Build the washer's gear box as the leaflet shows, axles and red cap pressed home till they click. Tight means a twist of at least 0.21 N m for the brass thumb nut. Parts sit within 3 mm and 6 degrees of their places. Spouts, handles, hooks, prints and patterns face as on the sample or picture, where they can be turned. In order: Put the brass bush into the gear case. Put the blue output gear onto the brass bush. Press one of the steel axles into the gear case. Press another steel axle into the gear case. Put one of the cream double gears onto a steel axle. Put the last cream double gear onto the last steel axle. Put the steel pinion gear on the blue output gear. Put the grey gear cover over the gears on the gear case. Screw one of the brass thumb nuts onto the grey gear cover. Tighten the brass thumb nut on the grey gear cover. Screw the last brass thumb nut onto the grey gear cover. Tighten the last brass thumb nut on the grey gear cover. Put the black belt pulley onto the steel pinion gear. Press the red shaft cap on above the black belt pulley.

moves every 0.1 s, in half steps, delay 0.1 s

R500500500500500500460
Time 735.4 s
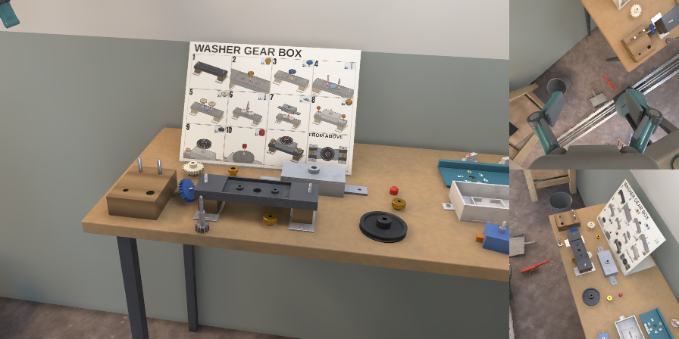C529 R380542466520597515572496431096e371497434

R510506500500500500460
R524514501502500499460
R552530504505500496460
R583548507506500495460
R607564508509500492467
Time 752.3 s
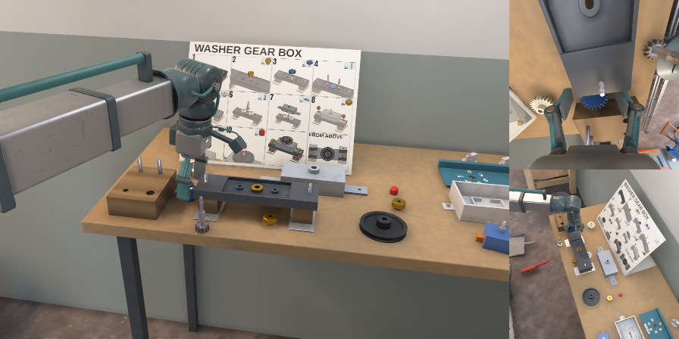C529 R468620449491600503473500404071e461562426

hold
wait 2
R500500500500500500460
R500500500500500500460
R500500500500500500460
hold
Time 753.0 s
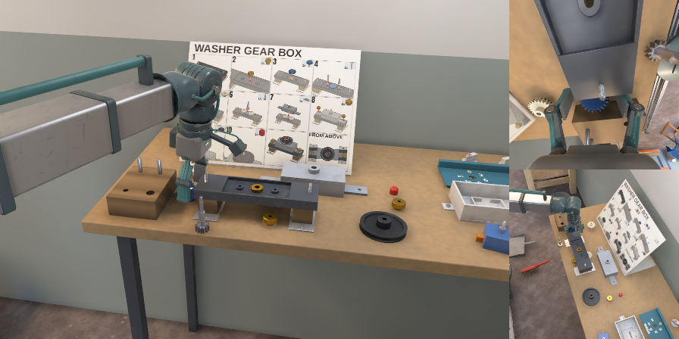C529 R469620449491600503473500404070e461563426

R500500500500500500460
R500500500499500498460
R500500500499500498490
R500500500500500500490
R500500500500500500490
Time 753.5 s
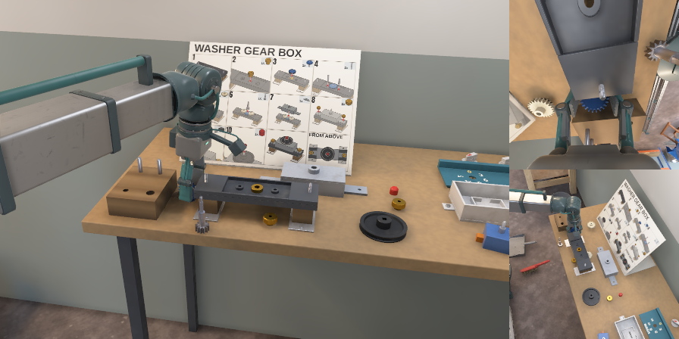C529 R469620449491600503473500404050e461563426

hold
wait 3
R500484500
R503464500
R506436498500498500500
R511416494502496496500
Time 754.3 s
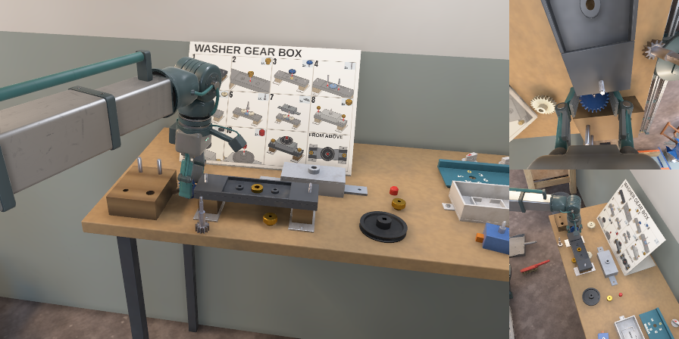C529 R469617449491600503473500404050e461562426

R515410490507490489500
R521414485511482481500
R523430481515476475500
R524446478516474469500
R524462478516472466500
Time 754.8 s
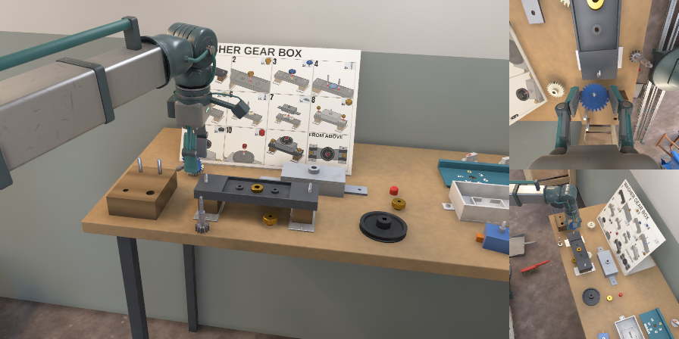C529 R472601447501600508484508402050e460548422

R524472478515472465500
R524478478514470463500
R524480478514472463500
R524482478511472463500
R524482478511472463500
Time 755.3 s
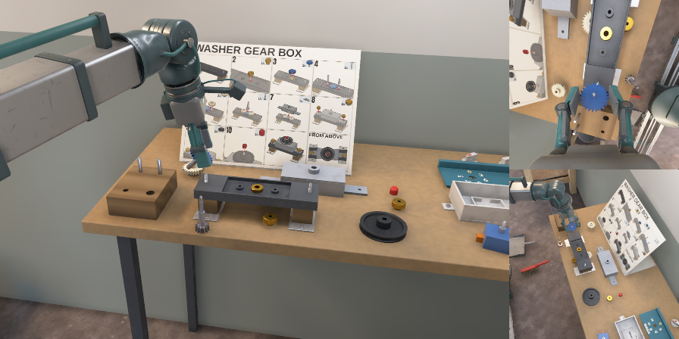C529 R477596443522595521506520402050e453544411

R524482478510472461500
R522482477509474460500
R524484478507474458500
R523484481506476459500
R526486481504476458500
